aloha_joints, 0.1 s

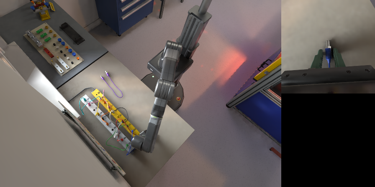R joints -29 74 47 23 87 36, 551 307 17, -56 13 -82, 23 97 0, 28. Torso joints 507. Base. Camera 808 355 1302, -31 -25 -92, -71 71 5
[-0.512, 1.298, 0.813, 0.402, 1.511, 0.624, 0.25, 0.507, 0.000, 0.000, 0.000]

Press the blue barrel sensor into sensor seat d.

[-0.512, 1.298, 0.814, 0.402, 1.509, 0.624, 0.00, 0.507, 0.000, 0.000, 0.000]
